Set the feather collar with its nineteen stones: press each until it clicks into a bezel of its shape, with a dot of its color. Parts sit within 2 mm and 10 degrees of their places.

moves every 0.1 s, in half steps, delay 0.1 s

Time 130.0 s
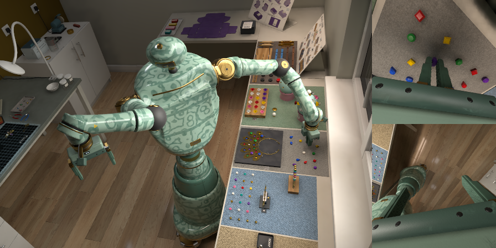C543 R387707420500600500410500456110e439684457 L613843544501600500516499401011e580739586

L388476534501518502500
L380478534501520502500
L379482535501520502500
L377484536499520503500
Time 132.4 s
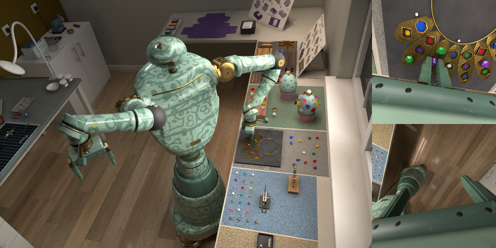C543 R387707420500600500410500456110e439684457 L538845564500600500471500404011e576737597

L500514500
L500512500
L500504500
L500498500
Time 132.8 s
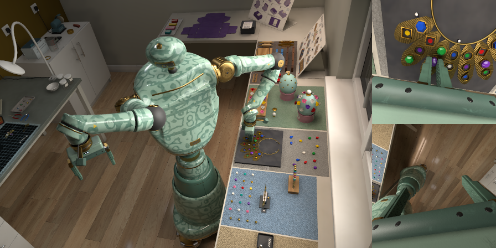C543 R387707420500600500410500456110e439684457 L538845564501600500471500404011e576738597

L500496500
hold
hold
L500496500500500500510
L500496500500500500504
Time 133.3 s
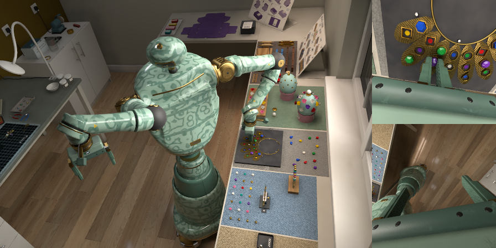C543 R387707420500600500410500456110e439684457 L538845564500600500471500404011e576738597

hold
hold
L500492500
L500480500
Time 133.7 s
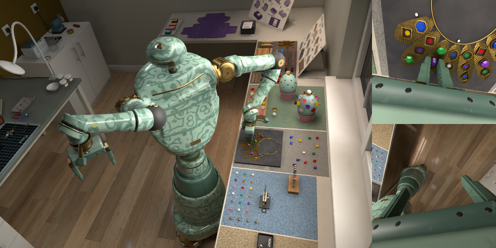C543 R387707420500600500410500456110e439684457 L538844564500600500471500404015e577737597

L507474496
L519478489500502500500
L540484474500506500510
L566488459500512500500
